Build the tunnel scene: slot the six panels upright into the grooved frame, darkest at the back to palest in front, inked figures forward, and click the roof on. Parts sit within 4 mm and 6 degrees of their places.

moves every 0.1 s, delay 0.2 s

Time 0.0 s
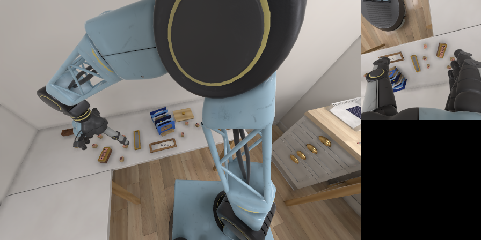C550 R414631326500600500400500501152t500408676i530590678m500590678r470590678e513510293

hold
Ri500503499r500503499
Ri500513494r500513494
Ri500520490r500520490
Ri500528482r500528482
Ri500522485r500522485
Ri500515489r500515489
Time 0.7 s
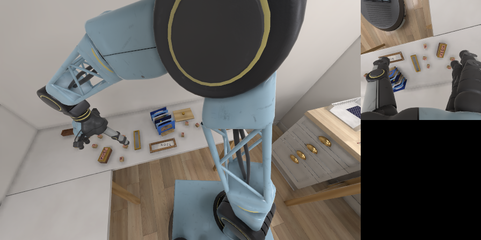C550 R414631326500600500400500501152t500408676i530609669m500590678r470609669e513510293

Ri500508494r500508494
hold
hold
R505501506500499500500t500504500m500497500
R512504515500497500500t500505500m500495500
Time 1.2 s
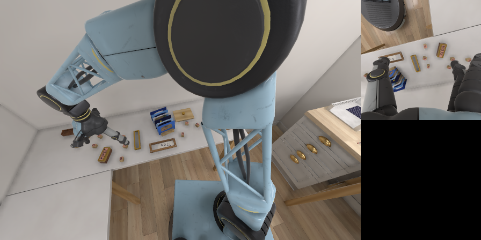C550 R414631326500600500400500501152t500407676i530624658m500590678r470624658e513510293

R521507527500494500500
R528510535500493500500t500504500m500496500
R534511541500493500500t500504500m500496500
R536512545500492500500
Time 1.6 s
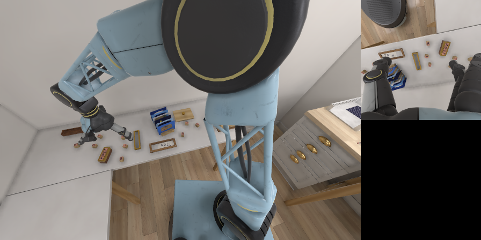C550 R421633336500600500400500494148t500413676i530623658m500585678r470623658e516510296

R537512546500491500500t500502501i500501499m500496501r500501499
R536513546500491500500t500509502i500498502m500484503r500498502
R536512546500491500500t500501499i500501499m500500499r500501499
R536512546500491500500t500504501i500501499m500494501r500501499
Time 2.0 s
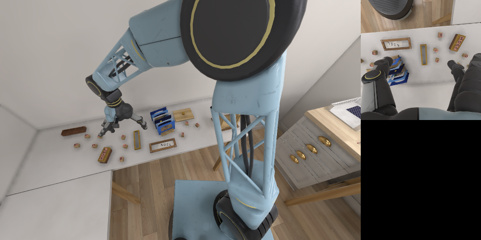C551 R435638355499600500402499482138t500417677i530623659m500578680r470623659e521510302

R537512546501491499500t500497499i500503497m500508498r500503497
R536512546501491499500t500498499
R536513545501491500500
R536514545500492500500t500499499i500504496r500504496
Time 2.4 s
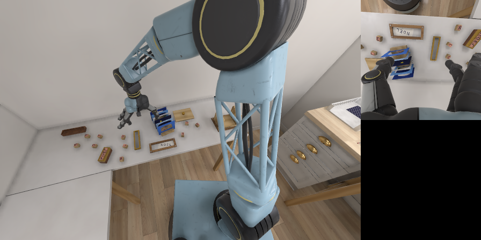C550 R450643374500600500405500469137t500418677i530622659m500578679r470622659e525512310

R536516544500492500500
R533519542500493500500
R528522536501493500500
R523524529501494500500
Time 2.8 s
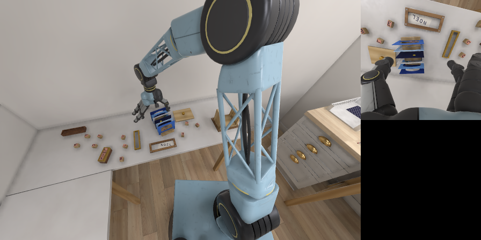C551 R464650392500600499409499458140t500417676i530622659m500580678r470622659e529516321

R515524519501496500500
R508524510
R503517503
R501508500
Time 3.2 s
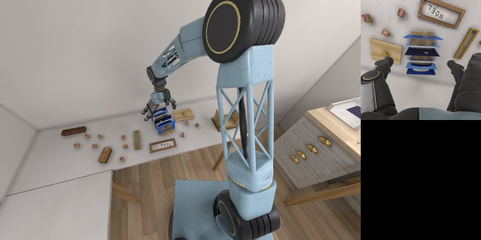C551 R471660401500600499412499453140t500417676i530622659m500580678r470622659e530521329

hold
hold
R499501500
R496508500
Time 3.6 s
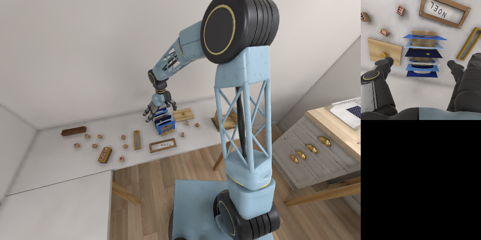C550 R471662401500600500412500453140t500417676i530622659m500580678r470622659e530522330

R493517500t500503500i500503497m500499500r500503497
R491526500500501499500t500502500i500502498r500502498
R492530500i500501499r500501499
R495526501t500501500i500503497m500499500r500503497
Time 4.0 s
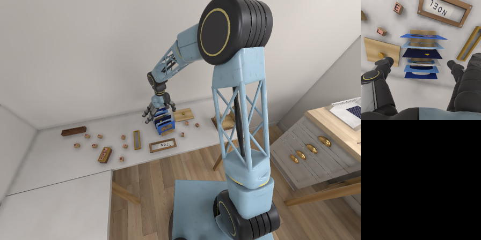C551 R469668401500600500412500453137t500419676i530622660m500580679r470622660e527525334

R499519500t500499500i500503497r500503497
R500509500t500499500i500503498r500503498
R500503499t500500499i500504496r500504496
Rt500501500i500504497r500504497
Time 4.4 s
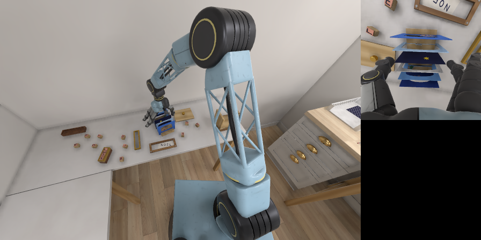C551 R467676401501600500411500454136t500419676i530621661m500579679r470621661e524529338

Ri500500499r500500499
Rt500502500i500501499m500498499r500501499
Rt500505500i500501499m500496500r500501499
hold
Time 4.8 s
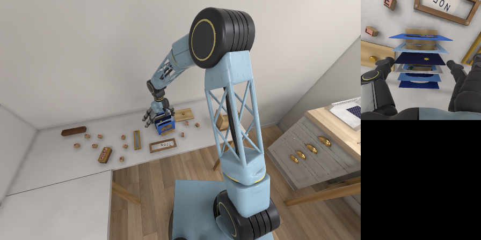C551 R467676401501600500411500454135t500420676i530623658m500578678r470623658e524529338

Rm500495500
Rt500502500
Rt500498500i500499501m500499500r500499501
Ri500498502m500501500r500498502
Ri500497503r500497503
Rt500502500m500497500
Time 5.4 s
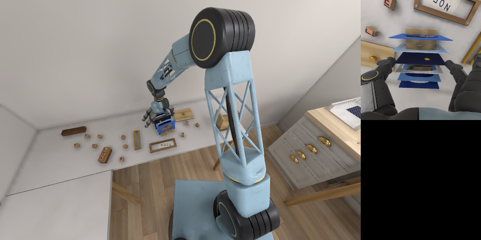C551 R467676401501600500411500454129t500422676i530624658m500575678r470624658e524529338

Ri500498502r500498502
Rt500502500
R500499500i500499501r500499501
R500490500e500495494
R500479500i500500499r500500499e503490488
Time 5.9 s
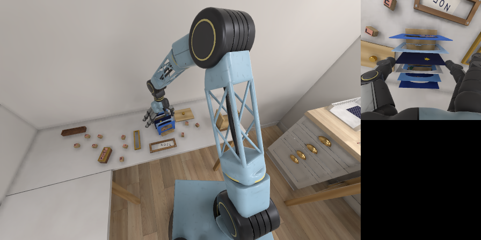C551 R467676401501600500411500454127t500423676i530621660m500574678r470621660e524529338

R500465500i500501499r500501499e507485483
R501456500i500500499r500500499e510483480
R503453500
R504454500
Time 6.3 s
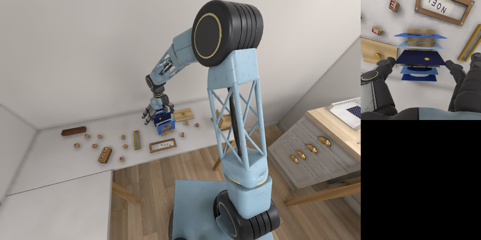C551 R467664401500600500411500454127t500423676i530621660m500574678r470621660e526523331

R509459502
R513463503
R518468503499501501500
R522472504499502501500
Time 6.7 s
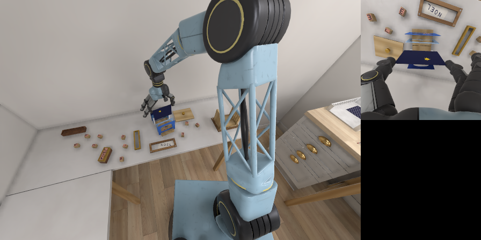C550 R471647402500600500411501454127t500423676i530620660m500574678r470620660e531517324

R528477505499502501500
R532480505500502501500
R537484506500503500500
R542488507499503500500
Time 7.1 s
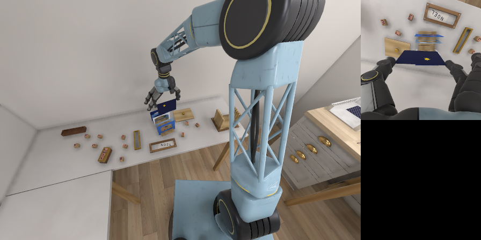C551 R481637404499600500410499456127t500423676i530620660m500574678r470620660e538513318

R547493508499503501500
R552496509499503501500
R556498509499503501500
R557500510499503501500
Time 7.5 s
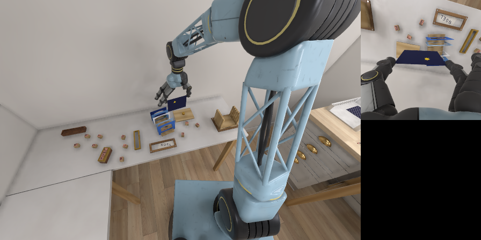C551 R500633407497600499409497460127t500423676i530620660m500574678r470620660e545511314

R558500510500503500500
R558500509500503500500
R557500509500503501500
R558501510499503501500
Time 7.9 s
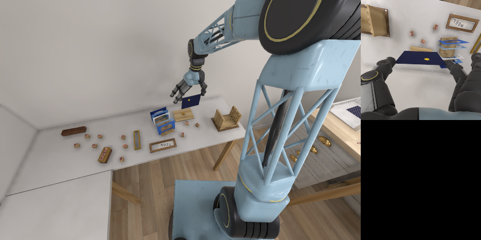C550 R523633411496600499407496463127t500423676i530620660m500574678r470620660e553510313

R558500510
R557499510500503500500
R557499510500503500500
R558500509500503501500
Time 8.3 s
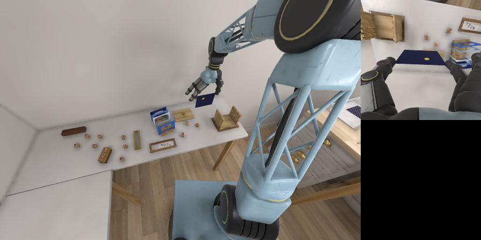C551 R546633416494600498406494467127t500423676i530620660m500574678r470620660e560511315

R558501509500502501500
R557502510500502500500
R553505509500502500500e515508512
R547508508500502500500
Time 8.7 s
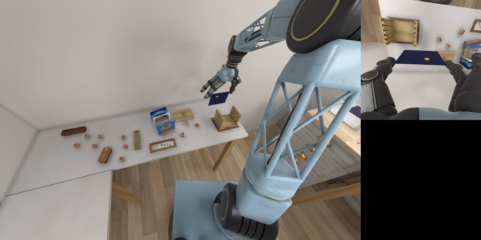C550 R570633420493600498405493470127t500423676i530620660m500574678r470620660e568513318

R534512506
R521513503
R509510501
hold
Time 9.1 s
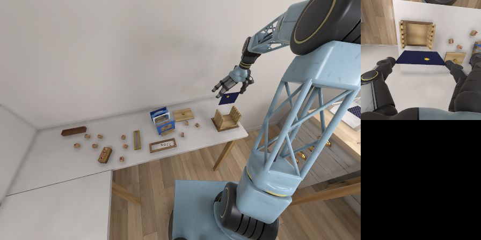C550 R584638423492600498404492472127t500423676i530620660m500574678r470620660e573516322

hold
hold
R500507502
R501513503499501500500
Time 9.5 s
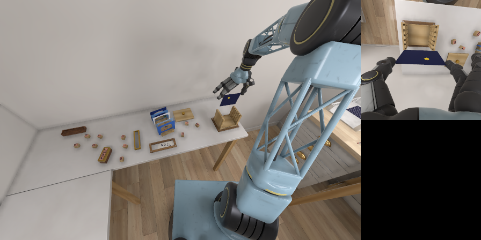C550 R585639423493600498404492472127t500423676i530620660m500574678r470620660e573516323

R501515503498502500500
R500512502
R499506500
R500502499500500499500
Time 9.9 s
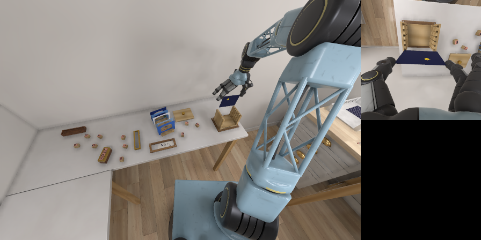C551 R586644424493600496404492474127t500423676i530620660m500574678r470620660e574519326

hold
hold
hold
R500502500501500501500
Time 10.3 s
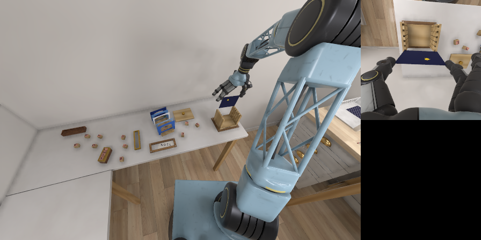C551 R586644424494600496404493474127t500423676i530620660m500574678r470620660e574519326

R500505501
R501506500
R501506500
R501505500
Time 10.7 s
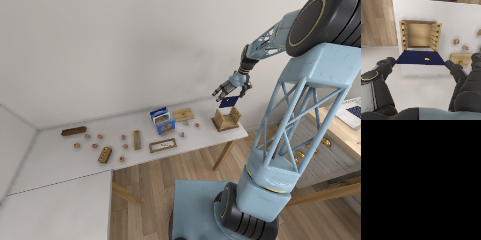C550 R586646424493600497404492473127t500423676i530620660m500574678r470620660e574519327

R502504500
R502504500501500500500
R500504500501500498500
R497504499501500497500i500500501m500498501r500500501
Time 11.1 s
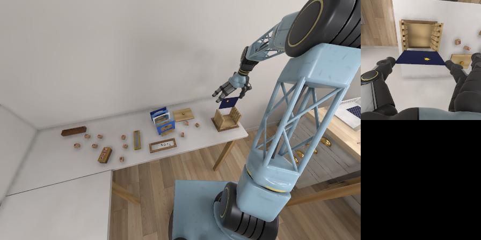C551 R586648424493600497404492473127t500423676i530620660m500574678r470620660e575520327

R496504499501500496500
R496505499501500496500
R497505499501500497500
hold
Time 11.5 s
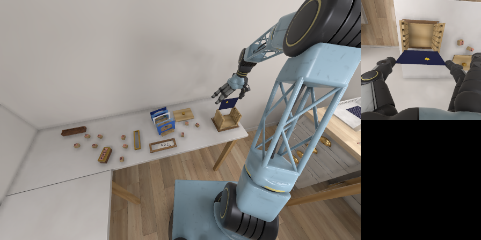C550 R585650424497600499404497474128t500423676i530621660m500574678r470621660e572519327

hold
hold
hold
R498506501500500499500
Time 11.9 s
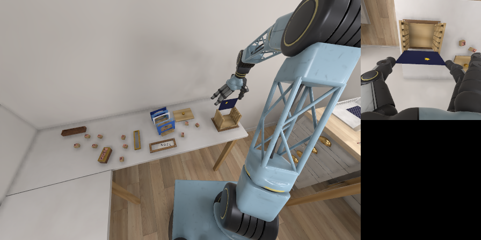C550 R585651423498600499404498473128t500423676i530620661m500574678r470620661e572519327

R497512500499500497500
R497520500
R499524500
R501527499
R501528499
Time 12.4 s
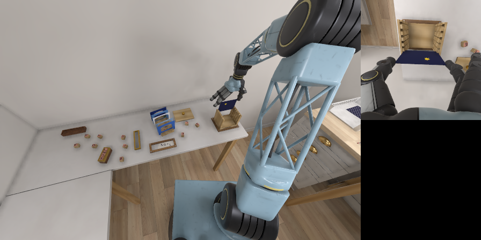C551 R584656424501600498404501473127t500423676i530620661m500574678r470620661e571521331

R500523500
R500517500m500499500
R500508500t500501500
Rt500499500m500501500
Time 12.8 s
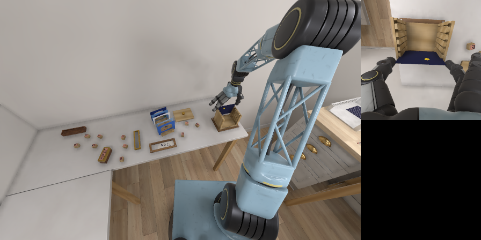C551 R584667423501600498404501473127t500423676i530620661m500574678r470620661e572525336

hold
R500500499t500498500m500501500
Rt500498500m500501500
R500500500t500496500i500501499m500503500r500501499
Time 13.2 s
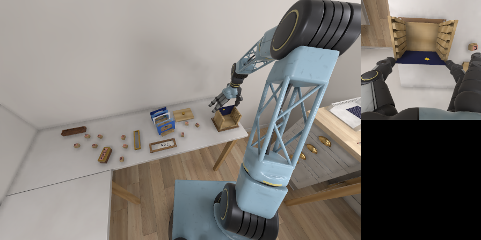C550 R584668424501600498404501473129t500422676i530620661m500575678r470620661e573525336

Rt500495500i500503498m500505500r500503498
Ri500503497m500505500r500503497
Ri500503497r500503497
Ri500502498r500502498
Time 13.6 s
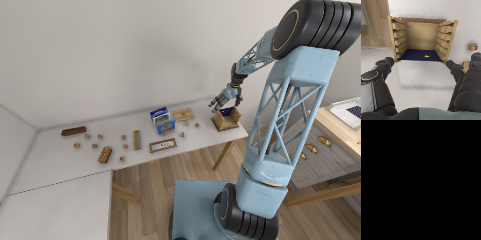C551 R584668423501600498404501473138t500418676i530622659m500579678r470622659e573525336

Ri500503497r500503497
hold
Ri500505496r500505496
Rr500503497
Rr500505496
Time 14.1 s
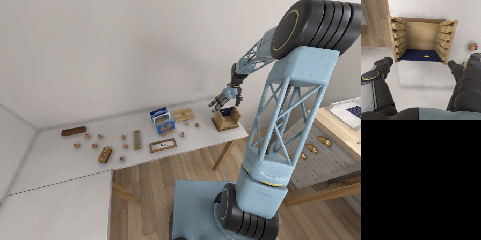C551 R584668423501600498404501473141t500416676i530621661m500581678r470621661e573525336

Ri500501499r500502498
R500498500
R498489500
R494480500
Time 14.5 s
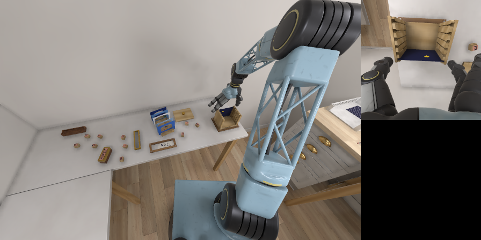C551 R584668423501600498404501473141t500416676i530625657m500581678r470624657e572525336

R484476500
R473480500500499500500
R460487500
R451492499500498500500
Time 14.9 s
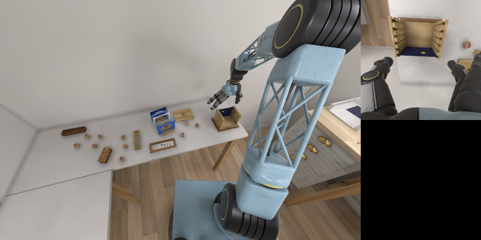C550 R578660423501600499404501473141t500416676i530625657m500581678r470625657e569521332

R444497500500497500500
R441499500500497501500e475498500
R441500500500497501500e475499501
R441499500
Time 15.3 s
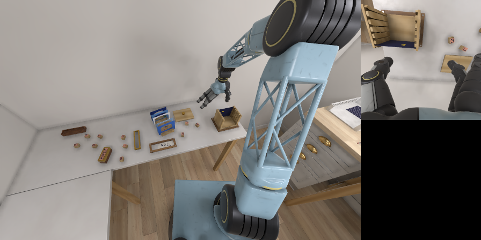C550 R557658423501600499405501470141t500416676i530625657m500581678r470625657e561520331

R441499500500497500500
R442500500500497500500
R442500500500496500500
R442500499500497501500
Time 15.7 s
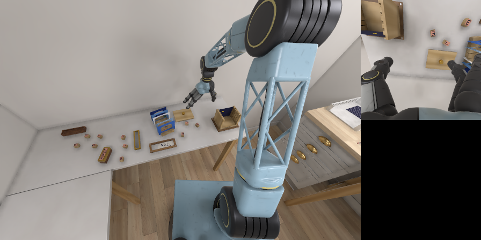C551 R532657423501600499406501466141t500416676i530625657m500581678r470625657e551520332

R441500499501497501500
R441500500501497501500
R441500500500496501500
R442500500500496501500
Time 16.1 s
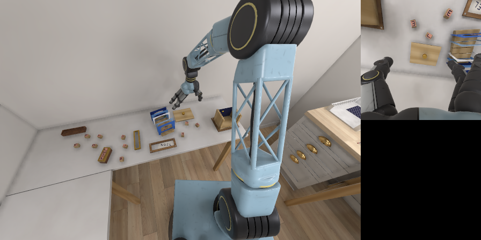C550 R508657422501600500408501462141t500416676i530625657m500581678r470625657e542522334

R442500500500497500500
R441500499500497500500
R441501499
R442502500501497501500e471512507
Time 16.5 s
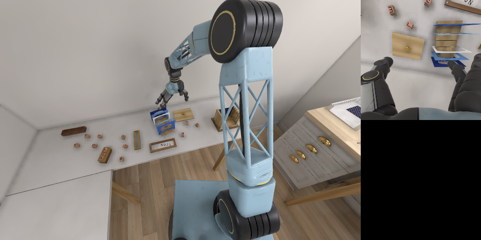C550 R484657422501600499409500458141t500416676i530625657m500581678r470625657e532526337

R446504500
R452508499501497501500
R466515500
R480520500
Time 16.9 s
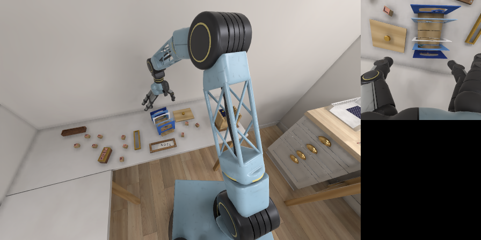C550 R462659421500600500411500455141t500416676i530625657m500581678r470625657e521532340

R492523500
R498522500
R501514500
hold
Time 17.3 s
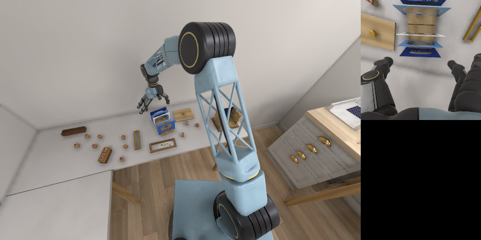C551 R457668421500600500411500454141t500416676i530625657m500581678r470625657e517537344

hold
hold
R499508499t500502500m500498500
R499515499t500502501r500499501
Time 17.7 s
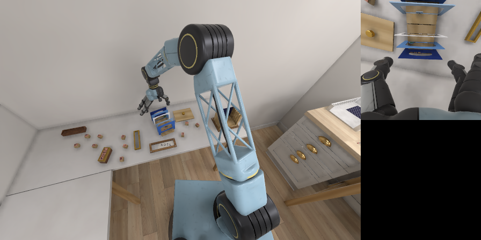C550 R457669421500600500411500454141t500416676i530625657m500581678r470625657e517537344

R499518499i500498502r500498502
R500514500t500502500i500500499m500498500r500501500
R501509500t500501500i500499501r500499501
Ri500501499m500499500r500501499
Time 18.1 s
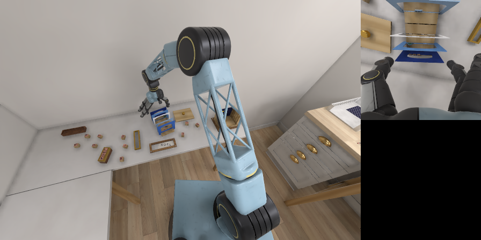C551 R456675421500600500411500454137t500418676i530624658m500579678r470624658e515540346

R500500500i500502498m500498500
Ri500501499r500500499
Rt500502500i500502498m500497500r500502498
Rt500505500m500495500
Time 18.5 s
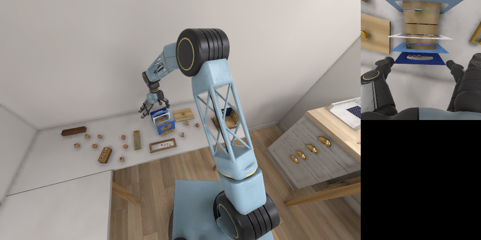C550 R456676421500600500411500454134t500419676i530622660m500577678r470623659e515540347

Rm500495500
Rt500504500m500495500
Rt500499500m500499500
Ri500502498r500501499
hold
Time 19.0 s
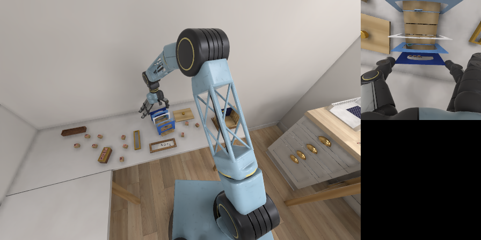C551 R456676421500600500411500454127t500422676i530621660m500573678r470622659e515540347

Rt500502500i500501499m500497500
Rr500501499
hold
R501498500
R500490500
R500479500
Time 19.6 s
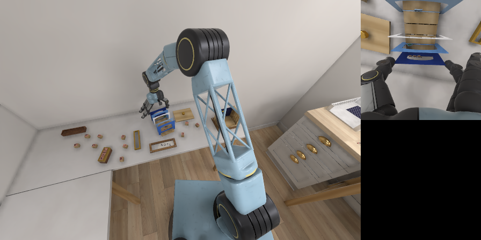C551 R457676421500600500411500454127t500422676i530620661m500572678r470620661e515540347

R500465500
R501457499
R503454500
R506458499499499499500
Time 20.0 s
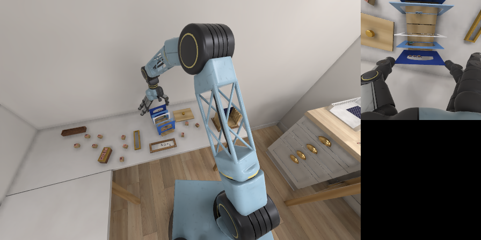C551 R457664421500600501411500454127t500422676i530620661m500572678r470620662e518535342

R511463500
R517467500499500500500
R525473500499502501500
R530477499
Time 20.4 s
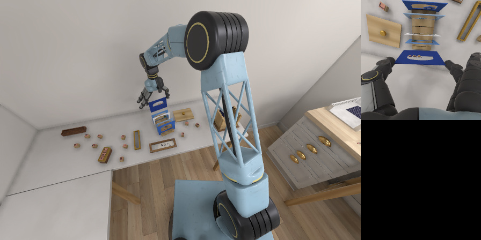C551 R461648421500600500412500453127t500422676i530620661m500572678r470620662e523528337

R537482499500502500500e517485485
R543485499500502500500e519485485
R550490499499503501500e522487486
R554494499499503501500
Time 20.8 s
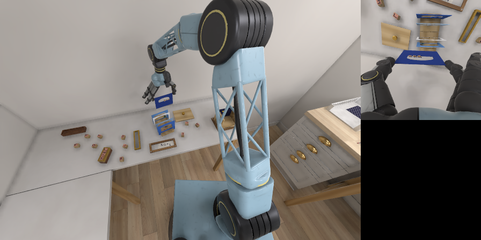C550 R475640421499600500410499456127t500422676i530620661m500572678r470620662e531522331

R557498499499503501500
R558498498499503500500
R560500498499504500500
R559500499499504500500
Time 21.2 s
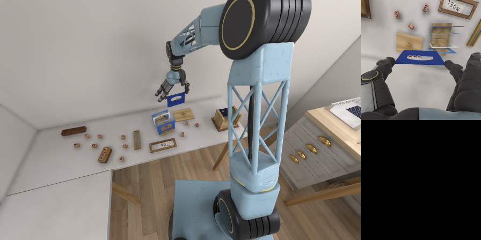C550 R498638421497600499409497460127t500422676i530620661m500572678r470620662e541517326

R559500498499503501500
R559499499499503501500
R559500498499503501500
R559500498499503500500
